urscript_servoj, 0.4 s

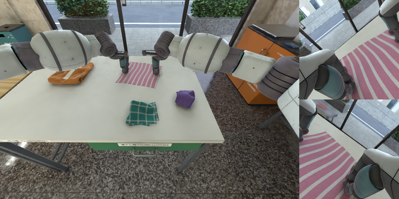R joints 114 30 -85 86 52 -68 58, 900 -40 820, -3 0 -100, 100 7 -3, 0, tips 21 52 153, 31 62 155, 7 58 153. L joints 121 41 -95 87 62 -52 44, 915 166 821, 2 0 -100, -98 21 -2, 0, tips 20 -51 153, 30 -61 155, 6 -58 153. Torso joints 323. Base. Head 0 48. Camera 245 0 1271, 67 0 -74, 0 -100 0
servoj([1.9911, 0.5189, -1.4848, 1.5078, 0.9067, -1.1929, 1.0152]) # right
rq_move(255) # right
set_thumb([0.021, 0.052, 0.153]) # right
set_index([0.031, 0.062, 0.155]) # right
set_middle([0.007, 0.058, 0.153]) # right
servoj([2.1040, 0.7233, -1.6614, 1.5193, 1.0852, -0.9100, 0.7684]) # left
rq_move(255) # left
set_thumb([0.020, -0.051, 0.153]) # left
set_index([0.030, -0.061, 0.155]) # left
set_middle([0.006, -0.058, 0.153]) # left
set_torso([0.323])
set_base([0.000, 0.000, 0.0000])
set_head([0.0026, 0.8383])

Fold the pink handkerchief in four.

servoj([2.0008, 0.5227, -1.4752, 1.5193, 0.9073, -1.2062, 1.0152]) # right
set_thumb([0.025, 0.085, 0.138]) # right
set_index([0.028, 0.039, 0.144]) # right
set_middle([0.007, 0.049, 0.148]) # right
servoj([2.1119, 0.7251, -1.6533, 1.5220, 1.0931, -0.9211, 0.7614]) # left
rq_move(214) # left
set_thumb([0.021, -0.038, 0.153]) # left
set_index([0.030, -0.078, 0.155]) # left
set_middle([0.006, -0.078, 0.155]) # left
set_base([0.000, 0.000, 0.0001])
